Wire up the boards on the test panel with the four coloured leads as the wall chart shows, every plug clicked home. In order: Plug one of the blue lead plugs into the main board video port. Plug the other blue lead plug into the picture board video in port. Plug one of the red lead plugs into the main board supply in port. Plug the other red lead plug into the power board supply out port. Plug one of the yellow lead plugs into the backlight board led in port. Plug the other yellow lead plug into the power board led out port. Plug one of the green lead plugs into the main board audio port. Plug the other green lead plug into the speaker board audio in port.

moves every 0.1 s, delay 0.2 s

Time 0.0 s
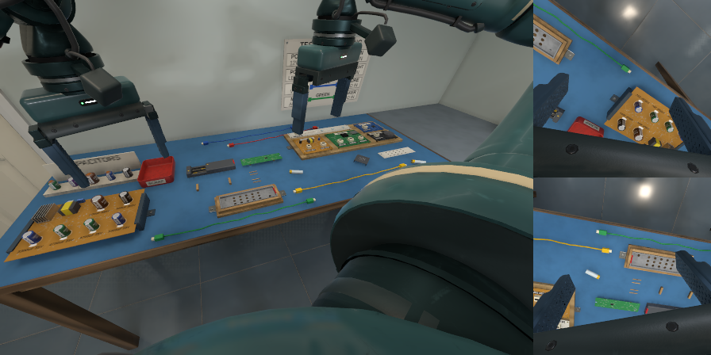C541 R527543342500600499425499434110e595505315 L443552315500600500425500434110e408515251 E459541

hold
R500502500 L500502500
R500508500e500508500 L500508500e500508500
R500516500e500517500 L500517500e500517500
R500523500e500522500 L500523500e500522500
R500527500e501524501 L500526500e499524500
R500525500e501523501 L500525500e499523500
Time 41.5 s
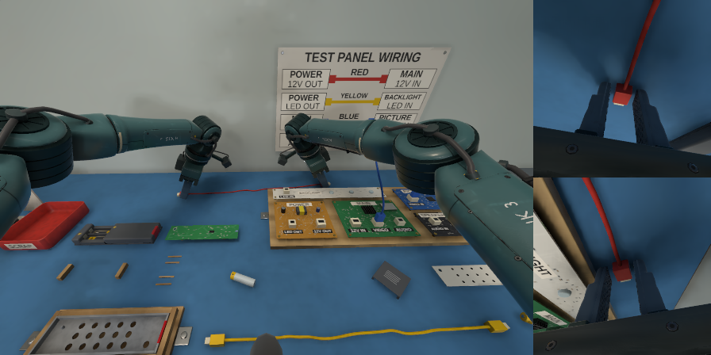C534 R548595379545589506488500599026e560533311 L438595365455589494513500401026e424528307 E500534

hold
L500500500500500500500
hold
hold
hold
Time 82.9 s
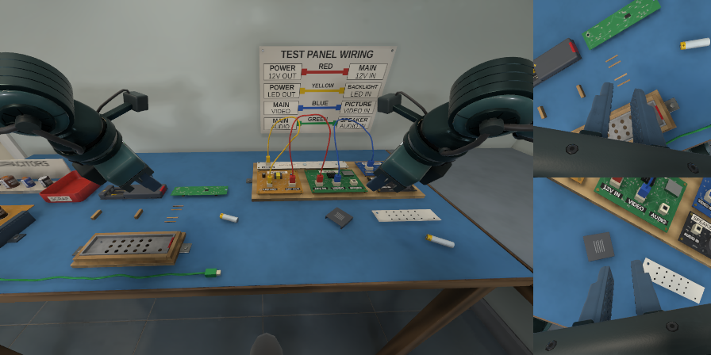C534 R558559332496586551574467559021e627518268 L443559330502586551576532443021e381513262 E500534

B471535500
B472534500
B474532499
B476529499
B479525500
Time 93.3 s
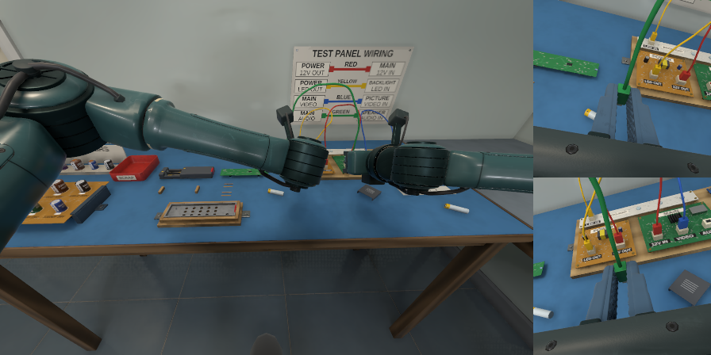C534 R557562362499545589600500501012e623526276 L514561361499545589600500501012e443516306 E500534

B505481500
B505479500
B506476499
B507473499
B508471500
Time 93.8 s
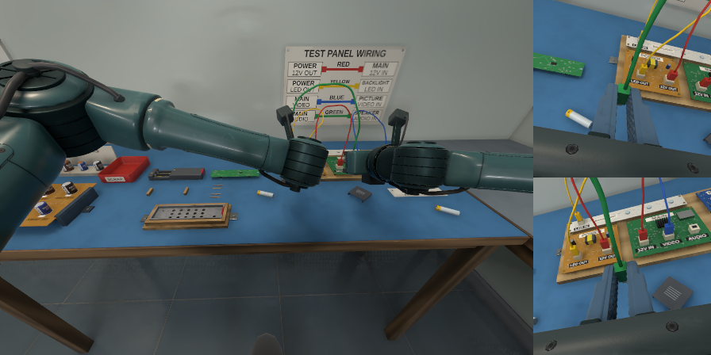C534 R557562362499545589600500501012e623526276 L514561361499545589600500501012e443516306 E500534

B508469500
B508467500
B509465499
B509464499
L500500501 B510463500
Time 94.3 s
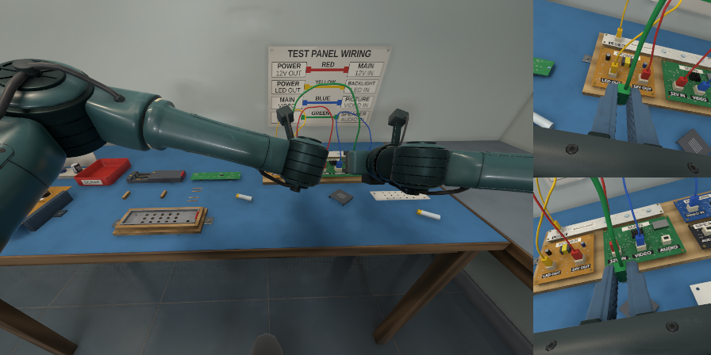C534 R557562362499545589600500501012e623526276 L514561361499545589600500501012e443516306 E500534

B510462500
B510461499
B509461499
B510462500
B510462500
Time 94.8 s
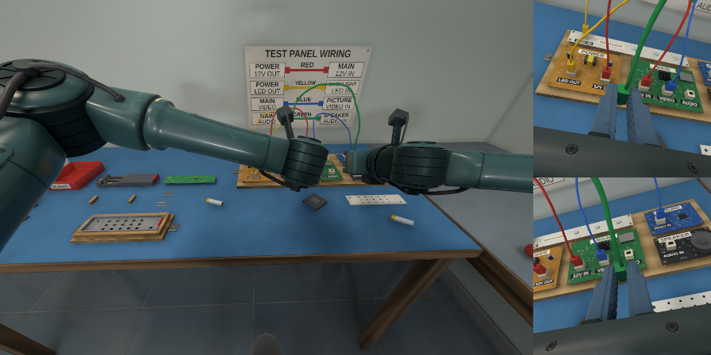C534 R557562362499546589600500501012e623526276 L514561361499545589600500501012e443516306 E500534

B510463500
B509463499
B509465499
B508467500
B508469500
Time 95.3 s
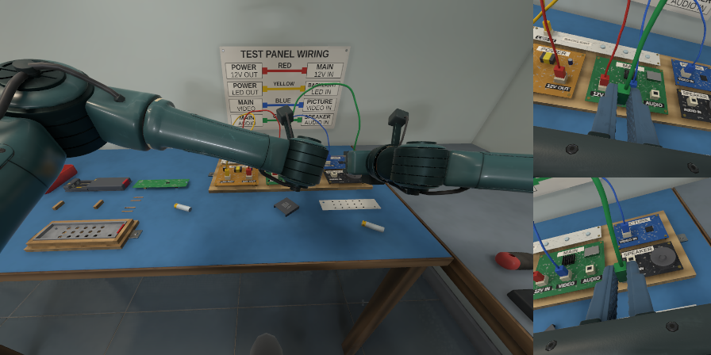C534 R557562362499546589600500501012e622526276 L514561361499545589600500501012e442516306 E500534

B507471500
B507474499
B506476499
B506479500
B505482500
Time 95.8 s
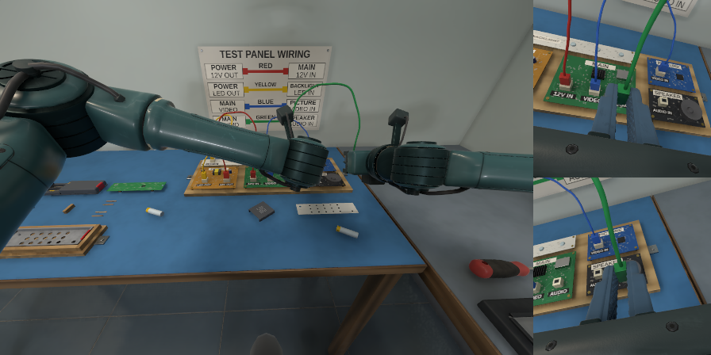C534 R557562362499545589600500501012e622526276 L514561361499545589600500501012e443516306 E500534

B504485500
B503488500
B502492500
B501495500
hold
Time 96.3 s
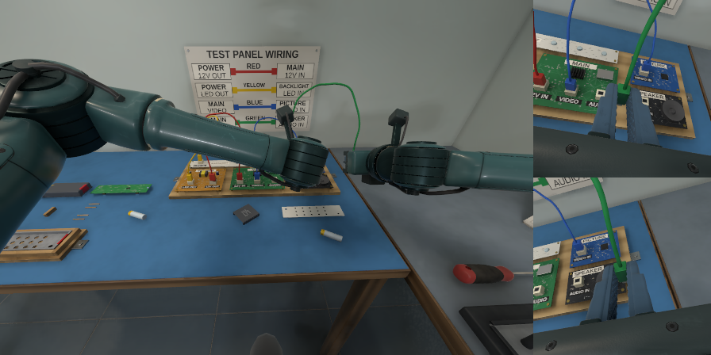C534 R557562362499545589600500501012e622526276 L514561361499545589600500501012e443516306 E500534

hold
hold
R498504502 L498508500
R495510503 L495518501
R491517506 L492531502
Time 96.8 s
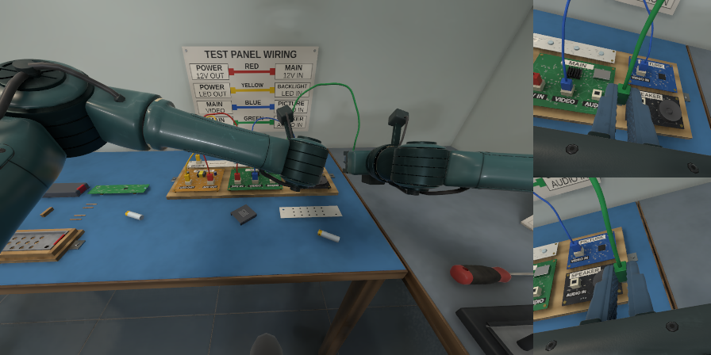C534 R557562362499545589600500501012e623526276 L514561361499545589600500501012e443516306 E500534

R489521507500499500500 L490538503500499500500
R491519506 L491534502
R494512504 L494523501
R496506502 L497511500e500503501
L499504500
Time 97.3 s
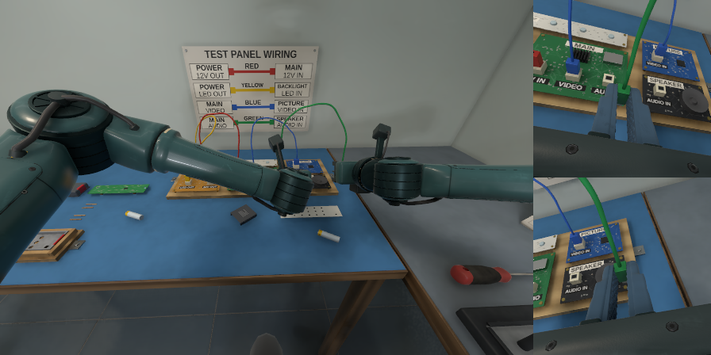C534 R553570365498545589600500502012e619529282 L510576362498545589600500502012e441524308 E500534

hold
hold
hold
hold
R501499500
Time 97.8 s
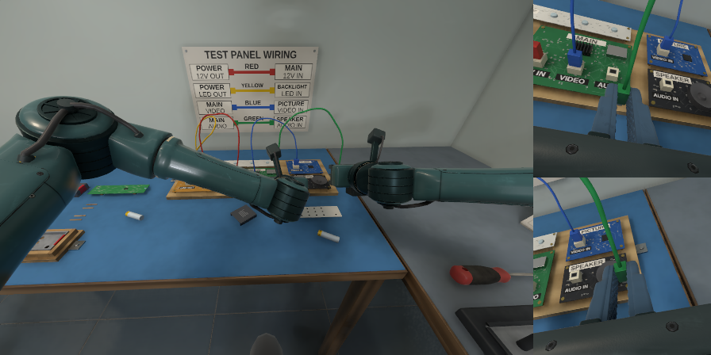C534 R552572365498545589600500502012e618530283 L509580362498545589600500502012e441525309 E500534

L501500501
hold
hold
hold
L497500510501500500500
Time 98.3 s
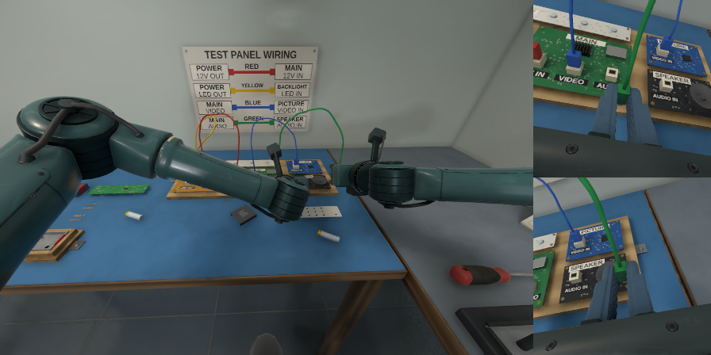C534 R552572365498545589600500502012e618530283 L510580362498545589600500502012e441526309 E500534

L494500521
L492501528
L492501530
L494503524
L497506515
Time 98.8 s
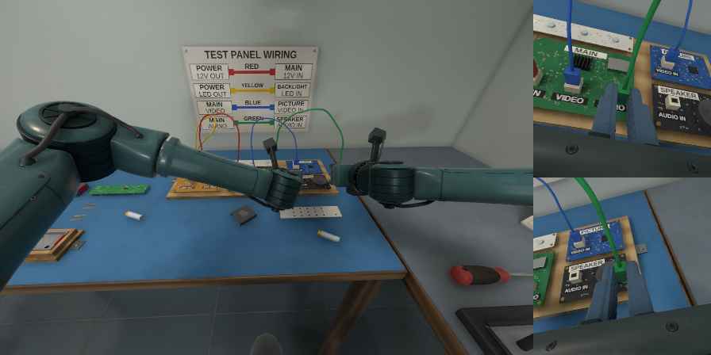C534 R552572365498545589600500502012e618530283 L507580372498545589600500502012e440527309 E500534

L499507506501500500500e504504501
L500508501e503501500
L500509500
L500511500
L500512500
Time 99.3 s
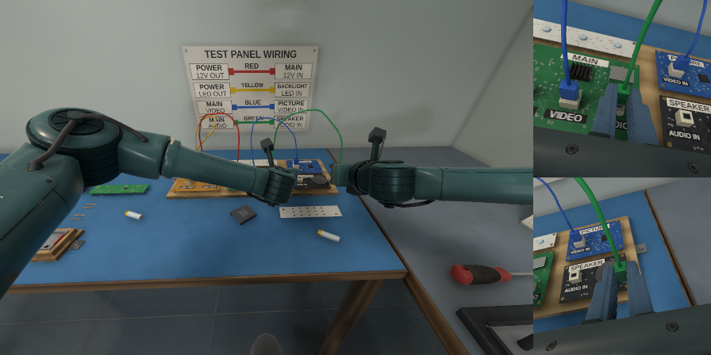C534 R552571365498545589600500502012e618530283 L506583377498544590600500502012e440529310 E500534

L500514500
hold
L500512500497500500500
hold
hold
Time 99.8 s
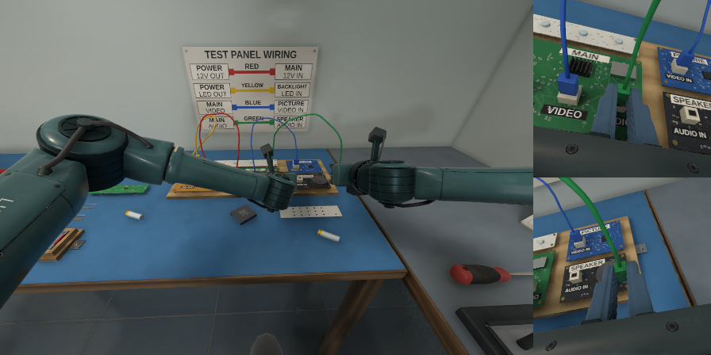C534 R552571365498545589600500502012e618530283 L506586377498542591600500502012e441531310 E500534

L500503500
L500499500
hold
L500498500
hold
